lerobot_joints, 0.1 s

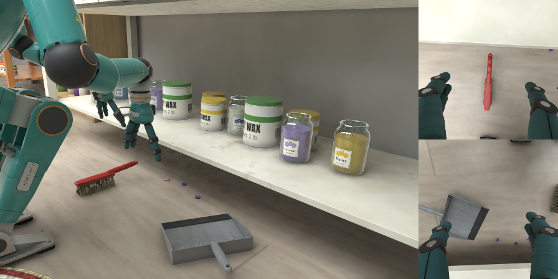R joints 29 37 -18 111 26 -87 -56, 354 -260 283, 0 0 -100, 0 100 0, 126, tips 0 -75 146, 12 74 147, -12 74 147. L joints 57 33 -49 99 13 -81 154, 465 114 286, 29 6 -96, 2 -100 -6, 126, tips 0 75 145, 12 -74 147, -12 -74 147. Torso joints 154. Camera -159 -1048 628, 67 67 -32, 71 -71 2
{"right_j1.pos": 29.0, "right_j2.pos": 37.5, "right_j3.pos": -17.6, "right_j4.pos": 111.3, "right_j5.pos": 26.3, "right_j6.pos": -86.7, "right_j7.pos": -55.6, "right_grip.pos": 100, "right_thumb_x.pos": 0.0, "right_thumb_y.pos": -74.9, "right_thumb_z.pos": 145.6, "right_index_x.pos": 11.5, "right_index_y.pos": 73.6, "right_index_z.pos": 146.7, "right_middle_x.pos": -11.5, "right_middle_y.pos": 73.6, "right_middle_z.pos": 146.7, "left_j1.pos": 56.6, "left_j2.pos": 33.3, "left_j3.pos": -48.9, "left_j4.pos": 99.0, "left_j5.pos": 12.7, "left_j6.pos": -81.3, "left_j7.pos": 153.7, "left_grip.pos": 100, "left_thumb_x.pos": 0.0, "left_thumb_y.pos": 75.1, "left_thumb_z.pos": 145.4, "left_index_x.pos": 11.5, "left_index_y.pos": -74.1, "left_index_z.pos": 146.5, "left_middle_x.pos": -11.5, "left_middle_y.pos": -74.1, "left_middle_z.pos": 146.5, "t1.pos": 154.1}

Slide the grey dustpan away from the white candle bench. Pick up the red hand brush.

{"right_j1.pos": 29.5, "right_j2.pos": 39.9, "right_j3.pos": -19.2, "right_j4.pos": 112.5, "right_j5.pos": 27.4, "right_j6.pos": -85.8, "right_j7.pos": -53.2, "right_grip.pos": 100, "right_thumb_x.pos": 0.0, "right_thumb_y.pos": -74.9, "right_thumb_z.pos": 145.6, "right_index_x.pos": 11.5, "right_index_y.pos": 73.6, "right_index_z.pos": 146.8, "right_middle_x.pos": -11.5, "right_middle_y.pos": 73.6, "right_middle_z.pos": 146.8, "left_j1.pos": 55.1, "left_j2.pos": 31.8, "left_j3.pos": -45.9, "left_j4.pos": 99.9, "left_j5.pos": 11.0, "left_j6.pos": -83.0, "left_j7.pos": 151.1, "left_grip.pos": 100, "left_thumb_x.pos": 0.0, "left_thumb_y.pos": 75.1, "left_thumb_z.pos": 145.4, "left_index_x.pos": 11.5, "left_index_y.pos": -74.1, "left_index_z.pos": 146.5, "left_middle_x.pos": -11.5, "left_middle_y.pos": -74.1, "left_middle_z.pos": 146.5, "t1.pos": 140.6}
